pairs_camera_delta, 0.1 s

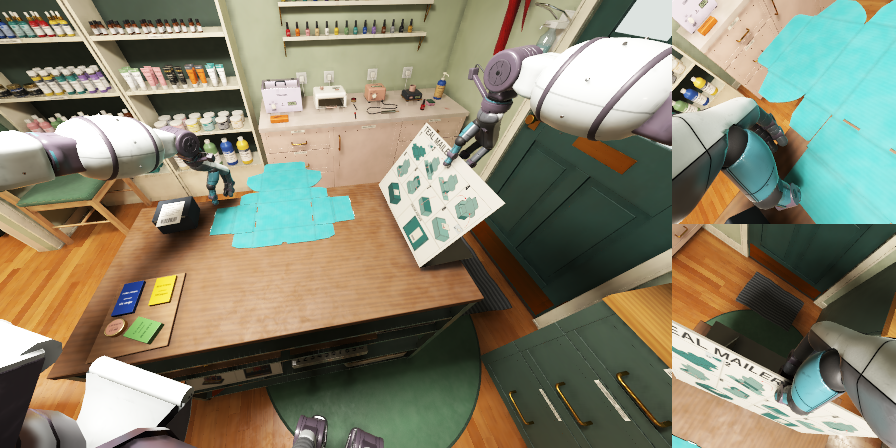R 358 -191 695, -56 61 56, 81 29 50, 0, tips 21 47 153, 30 64 154, 6 66 153. L -454 -111 894, -6 87 49, -18 47 -86, 65, tips 21 -15 154, 30 -101 155, 6 -100 155. Base. Head 14 49. Camera 660, 0 -66 -75

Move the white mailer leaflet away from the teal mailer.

R: position x=-1 y=-1 z=-1 rotation rx=+0.2 ry=-0.3 rz=+0.2 thumb thumb_x=+6 thumb_y=+32 thumb_z=-15 index index_x=-1 index_y=-22 index_z=-11 middle middle_x=+0 middle_y=-8 middle_z=-4 | L: position x=+0 y=+0 z=+0 grip=+1 thumb thumb_x=+0 thumb_y=+0 thumb_z=+0 index index_x=+0 index_y=+0 index_z=+0 middle middle_x=+0 middle_y=+0 middle_z=+0 | base forward=+0 left=+0 turn_left=+0.0 | head pan=-0.1 tilt=-0.1
